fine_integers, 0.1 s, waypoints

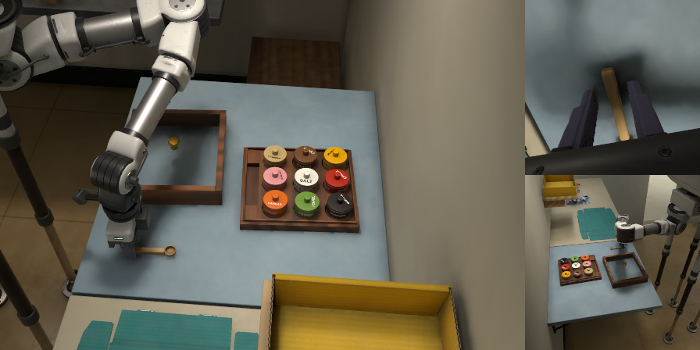R 455 -264 23, -1 0 -100, 13 99 0, 32. Base. Camera 624 -968 1026, 9 65 -75, 99 -11 2
45529,-26434,2260,-2086,-31274,16,3224,0,0,0

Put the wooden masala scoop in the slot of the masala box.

45523,-26448,1799,-2104,-31262,41,3224,-92,22,-1
